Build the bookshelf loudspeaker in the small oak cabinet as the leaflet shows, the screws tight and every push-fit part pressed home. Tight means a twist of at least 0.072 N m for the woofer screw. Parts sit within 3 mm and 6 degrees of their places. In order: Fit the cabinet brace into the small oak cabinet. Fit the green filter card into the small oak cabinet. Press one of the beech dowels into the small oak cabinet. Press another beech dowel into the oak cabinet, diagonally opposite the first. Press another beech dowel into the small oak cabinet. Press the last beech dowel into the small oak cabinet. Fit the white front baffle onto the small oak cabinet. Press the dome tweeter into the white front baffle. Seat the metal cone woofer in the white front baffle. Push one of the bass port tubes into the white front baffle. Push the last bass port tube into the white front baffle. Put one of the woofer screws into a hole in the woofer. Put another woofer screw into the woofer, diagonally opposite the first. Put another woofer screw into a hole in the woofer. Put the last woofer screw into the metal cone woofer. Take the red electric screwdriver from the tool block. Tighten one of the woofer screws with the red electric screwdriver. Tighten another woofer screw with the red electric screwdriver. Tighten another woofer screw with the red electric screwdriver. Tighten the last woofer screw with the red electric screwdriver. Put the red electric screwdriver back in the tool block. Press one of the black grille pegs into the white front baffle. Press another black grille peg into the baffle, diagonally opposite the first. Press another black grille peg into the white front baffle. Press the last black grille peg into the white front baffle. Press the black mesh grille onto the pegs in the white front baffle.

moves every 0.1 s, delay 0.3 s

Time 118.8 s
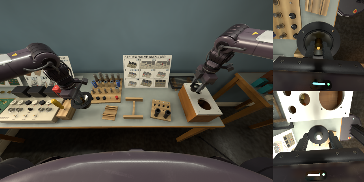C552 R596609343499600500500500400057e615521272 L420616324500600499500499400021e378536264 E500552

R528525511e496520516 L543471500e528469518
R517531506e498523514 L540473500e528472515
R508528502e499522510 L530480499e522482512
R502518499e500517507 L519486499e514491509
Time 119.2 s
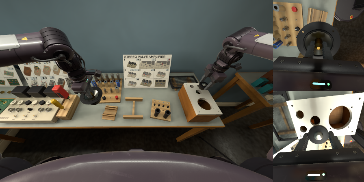C552 R614615350499600500500500400057e614526277 L439605325500600499500499400021e387521272 E500552

R498507498 L508491499e508496506
R497500498 Le504499503
hold
hold
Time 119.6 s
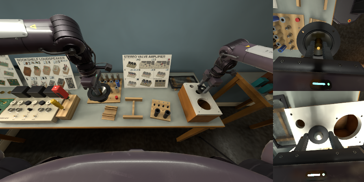C552 R617626352499600500500500400057e614534280 L451598325500600499500499400021e395513277 E500552

hold
hold
R498499498
hold
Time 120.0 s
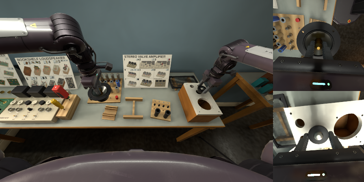C552 R617626352500600500500500400057e615535280 L451597325500600499500499400021e396513277 E500552

L498497498
R498498498
hold
hold
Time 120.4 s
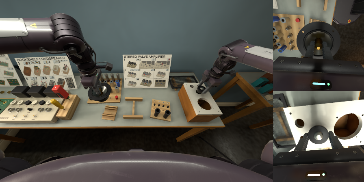C552 R617626352500600500500500400057e614535280 L451597325500600499500499400021e396513277 E500552

R499499498
R499501499
R499502500
R498503500500500501500
R498503499
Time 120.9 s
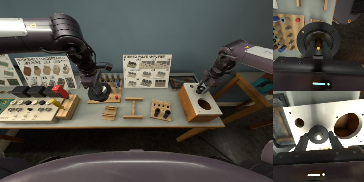C552 R616626352500600500500500400057e615535280 L451597325500600499500499400021e396513277 E500552

R499503498
R500502498
R499497498
hold
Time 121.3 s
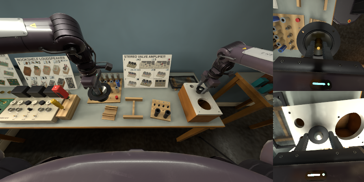C552 R616628352498600500500500400057e614536281 L451597325500600499500499400021e396513277 E500552

hold
hold
hold
hold
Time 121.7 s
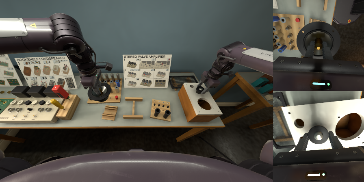C552 R616628352499600500500500400057e614536281 L451597325500600499500499400021e396513277 E500552

R499495498
R499491498
R499489498
R499490498
R499495498
R499501499
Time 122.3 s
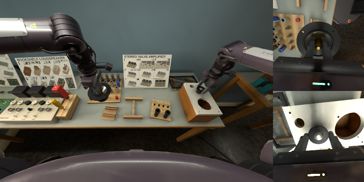C552 R616627352499600500500500400057e614536280 L451597325500600499500499400021e396513277 E500552

hold
hold
hold
hold
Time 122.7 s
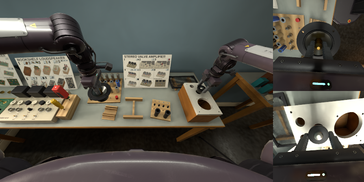C552 R616626352499600500500500400057e614535280 L451597325500600499500499400021e396513277 E500552

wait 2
R499499498
R500501498
R500503497
R500504497
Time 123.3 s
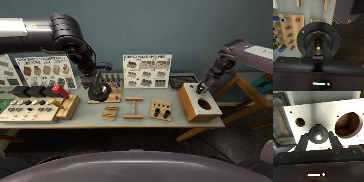C552 R616626352499600500500500400057e614535280 L451597325500600499500499400021e396513277 E500552

R499504498
R499503499
R499501499
hold
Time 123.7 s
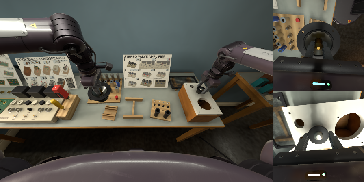C552 R616628352499600500500500400057e614536280 L451597325500600499500499400021e396513277 E500552

R499498498
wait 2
R499498498
R499499498
R499503498
R499507498
R499508498
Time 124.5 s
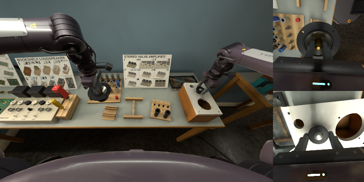C552 R616629352499600500500500400057e614537281 L451597325500600499500499400021e396513277 E500552

R499507498
R499506498
R499506498e498508504
R500507498e497510506
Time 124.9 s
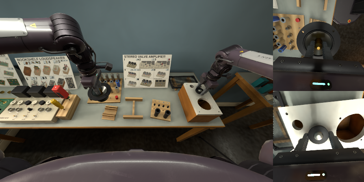C552 R616633352499600500500500400057e614538281 L451597325500600499500499400021e396513277 E500552

R500510498
R500511498
hold
hold
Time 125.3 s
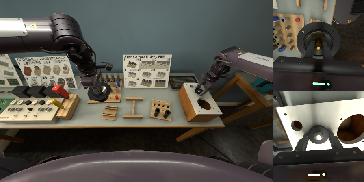C552 R617634353499600500500500400057e615540282 L451597325500600500500500400021e396513278 E500552

R500506498
R500503498
R500499498
R500497498
R500496498
